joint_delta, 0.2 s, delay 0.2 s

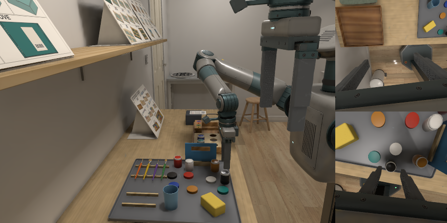R joints 116 27 -111 138 -80 68 107, 386 -93 100, 0 0 -100, -4 -100 0, 53. L joints 164 56 -122 100 134 -115 43, 395 396 476, 0 0 -100, 0 -100 0, 128. Torso joints 606. Base. Camera 594 861 627, 3 -95 -30, -100 -2 -4

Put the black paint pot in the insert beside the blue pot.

R465486476504441492526500 B500500500
